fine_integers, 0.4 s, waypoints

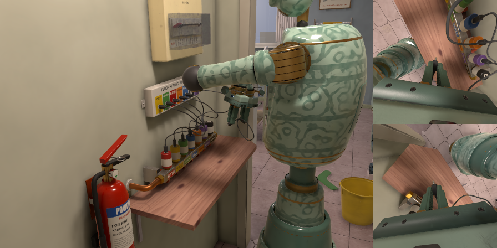R 314 -236 154, 11 3 -99, -90 43 -8, 12. L 307 -28 209, 19 13 -97, 80 -60 8, 12. Base. Camera -127 1197 615, 45 -84 -31, -89 -46 -4
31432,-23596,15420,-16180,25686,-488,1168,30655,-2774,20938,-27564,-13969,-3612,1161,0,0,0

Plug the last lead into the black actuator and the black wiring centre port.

33461,-18696,19313,-12034,23342,3167,0,32765,-6346,29562,-32840,-9667,-3876,0,25,-14,-1
